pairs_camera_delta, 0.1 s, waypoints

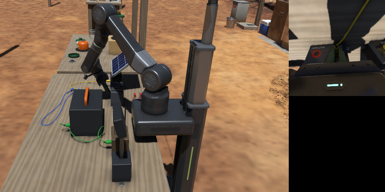R -240 -35 1835, 37 80 47, -12 -46 88, 11. Base. Camera 864, 6 -89 -45

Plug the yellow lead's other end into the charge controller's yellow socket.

position x=+11 y=+1 z=+1 rotation rx=-0.1 ry=+1.6 rz=-1.3 grip=-11 | base forward=+0 left=+0 turn_left=+0.0
